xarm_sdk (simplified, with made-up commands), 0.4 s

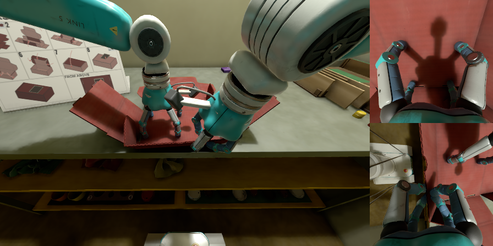R 332 -45 55, 19 24 -95, 73 -68 -2, 10, tips 0 -16 117, 6 0 113, 0 7 114, -12 0 117. L 430 65 14, 0 1 -100, -70 -72 -1, 112, tips 0 63 123, 65 0 123, 0 -63 123, -62 0 124. Base. Head 0 43. Camera 158 0 269, 73 0 -68, 0 -100 0
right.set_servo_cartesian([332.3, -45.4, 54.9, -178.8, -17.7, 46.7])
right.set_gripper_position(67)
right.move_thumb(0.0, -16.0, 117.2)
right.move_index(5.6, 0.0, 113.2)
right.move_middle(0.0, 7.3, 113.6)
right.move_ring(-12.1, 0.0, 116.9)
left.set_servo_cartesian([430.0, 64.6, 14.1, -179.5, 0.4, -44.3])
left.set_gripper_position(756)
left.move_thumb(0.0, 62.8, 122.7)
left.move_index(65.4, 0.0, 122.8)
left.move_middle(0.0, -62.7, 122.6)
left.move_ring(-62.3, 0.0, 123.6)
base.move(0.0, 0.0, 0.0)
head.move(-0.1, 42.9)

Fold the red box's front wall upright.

right.set_servo_cartesian([346.9, -44.9, 55.0, -168.3, -12.9, 44.6])
right.set_gripper_position(0)
right.move_thumb(0.0, -7.2, 114.5)
right.move_index(-3.8, 0.0, 109.2)
right.move_middle(0.0, -5.6, 106.7)
right.move_ring(2.9, 0.0, 109.9)
left.set_servo_cartesian([427.2, 66.1, 5.9, -179.8, 0.0, -44.6])
left.set_gripper_position(758)
left.move_thumb(0.0, 62.7, 123.4)
left.move_index(60.8, 0.0, 123.8)
left.move_middle(0.0, -62.8, 122.5)
left.move_ring(-63.3, 0.0, 123.6)
base.move(0.1, 0.0, 0.0)
